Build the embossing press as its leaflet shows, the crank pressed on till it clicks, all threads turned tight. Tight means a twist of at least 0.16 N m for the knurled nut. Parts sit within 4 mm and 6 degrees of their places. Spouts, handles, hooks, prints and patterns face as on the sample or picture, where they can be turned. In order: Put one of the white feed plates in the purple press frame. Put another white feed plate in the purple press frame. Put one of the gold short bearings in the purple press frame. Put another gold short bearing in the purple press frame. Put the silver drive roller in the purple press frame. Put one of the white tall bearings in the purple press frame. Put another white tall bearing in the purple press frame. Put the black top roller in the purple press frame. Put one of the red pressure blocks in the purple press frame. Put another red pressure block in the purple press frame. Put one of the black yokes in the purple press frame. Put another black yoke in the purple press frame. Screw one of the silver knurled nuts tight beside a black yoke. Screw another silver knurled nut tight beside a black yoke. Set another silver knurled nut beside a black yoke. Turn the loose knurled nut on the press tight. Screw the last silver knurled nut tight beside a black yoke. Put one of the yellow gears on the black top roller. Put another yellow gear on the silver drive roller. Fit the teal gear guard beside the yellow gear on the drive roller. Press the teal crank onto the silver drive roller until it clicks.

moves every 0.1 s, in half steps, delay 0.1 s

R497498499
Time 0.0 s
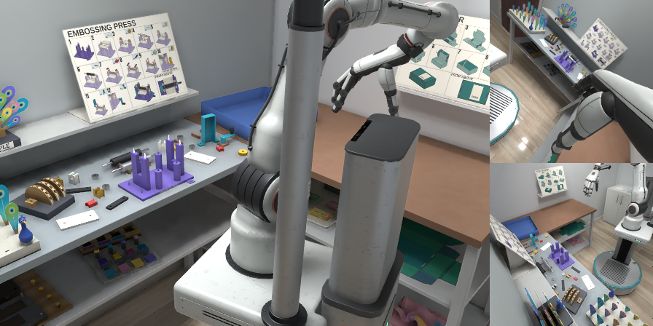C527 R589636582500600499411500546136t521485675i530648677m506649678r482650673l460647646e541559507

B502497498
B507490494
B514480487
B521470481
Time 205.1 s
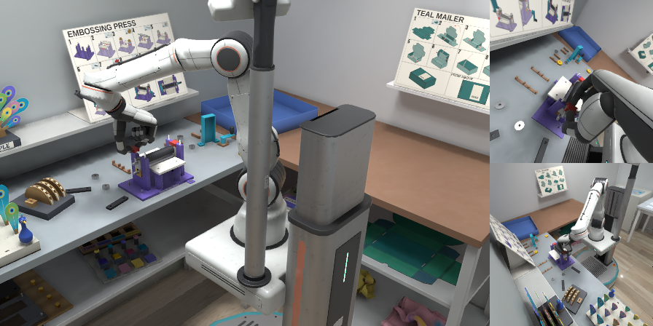C527 R421693627499600500562501578006t525547654i526584656m509564589r486561579l469560572e500595571

R510514507499506498500
R505506502500502500500
R503502501
hold
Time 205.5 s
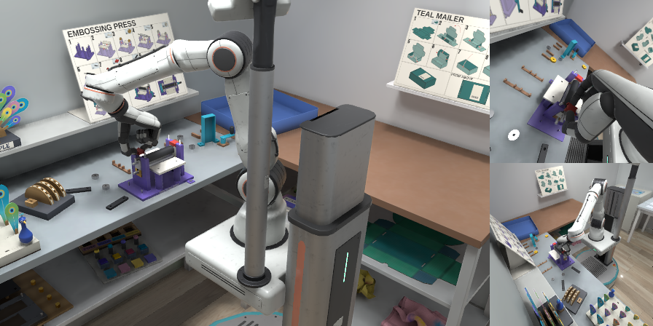C527 R424695629500600500568500573006t525547654i526584656m509564589r486561579l469560572e498595572

hold
hold
R502502499501500497500
R501504502502502495500
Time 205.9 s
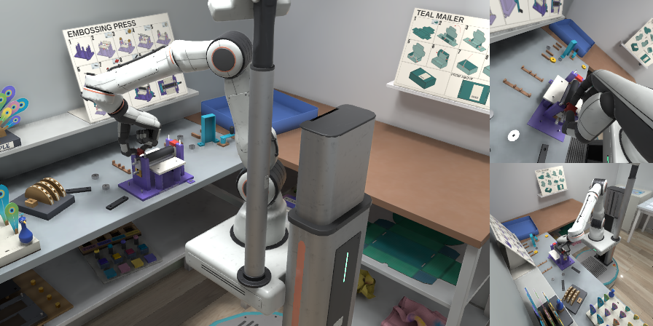C527 R424696629500600500568500573006t525547654i526584656m509564589r486561579l469560572e497596572

R501506502500502496500
hold
R503506501
R502508499
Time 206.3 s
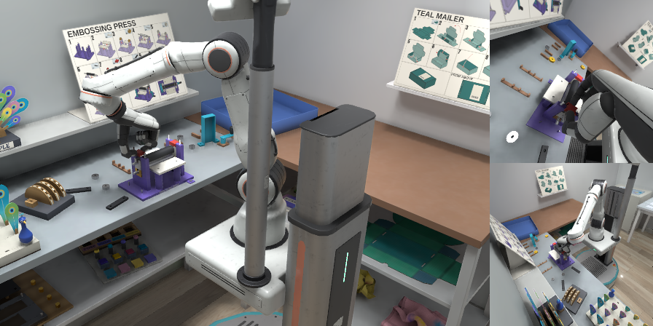C527 R423697629503600501569498573006t525547654i526584656m509564589r486561579l469560572e495596573

R502510499
R502510499
R502508499
hold
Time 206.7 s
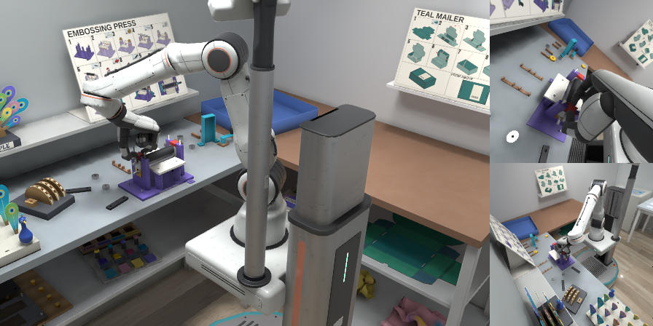C527 R424699629503600501569498573006t525547654i526584656m509564589r486561579l469560572e494596573

hold
Rt501505499i501495498
Rt500502499i500498499
Rt500499500i500501500
Rt500499500i500501500
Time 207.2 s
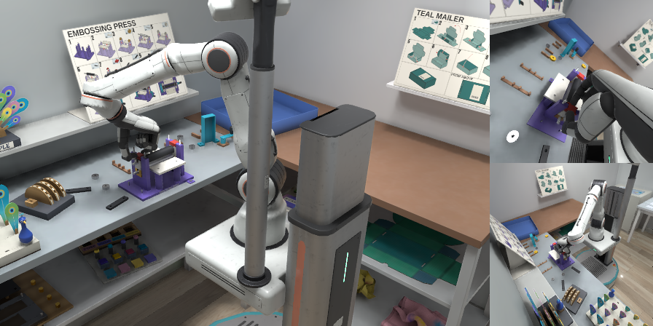C527 R424700629503600500569498573006t525547654i526584656m509564589r486561579l469560572e494597573

R503500501t500498500i500502500
Rt500497500i500502500
Rt500494500i499506500m500499503r500499502l500499502
Rt500496500i499507500m500499508r500500505
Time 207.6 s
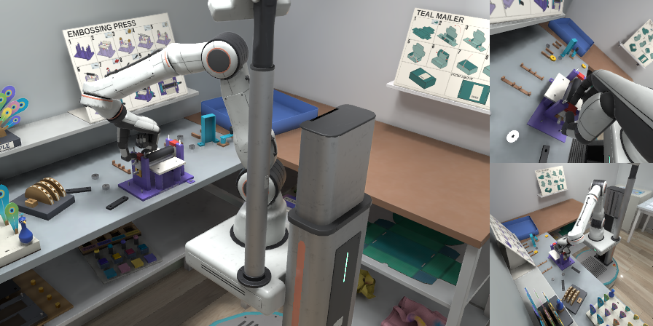C527 R424700629503600501569498573010t525544654i526586656m509564589r486561579l469560572e494597573

Rt500498500i499507500m500499508r500497508l501497507
Rm499500509r500499504l501498504
R502498499i499503501m499499508r500496506l501498507
R501492497500502500500i499501501m500499507r500498507l501499506
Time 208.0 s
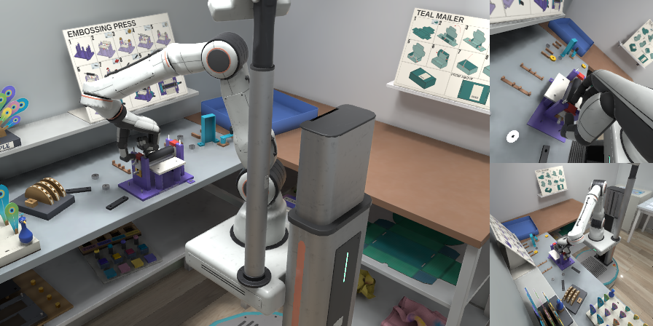C527 R424700629503600501569498573017t525540654i524594656m509563598r486559587l469557578e494597573

R497486493500506500500m500500503r500498505l501499505
R489478481500518500500i500498500m500500502r500500503
R481476467500532500500i501497500l500500501
R472480453500544500500r500501501
